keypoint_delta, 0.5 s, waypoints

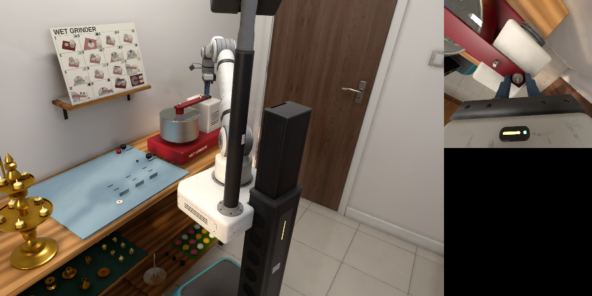R -51 557 1728, 0 100 0, -18 0 98, 31. Base. Camera 1611, 3 46 89, 100 -6 0

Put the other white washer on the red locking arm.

R495469485502499496500499505 B500500500
